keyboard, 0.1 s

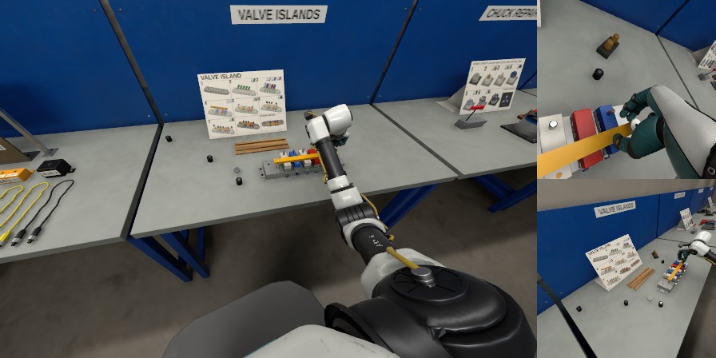R 261 477 598, 0 100 0, 54 0 84, 29, tips 18 26 124, 24 69 125, 6 71 126, -10 40 66, -21 39 60. Base. Head -23 46. Camera 571, 1 75 67, 100 -2 0

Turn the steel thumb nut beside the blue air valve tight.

> d9 s7
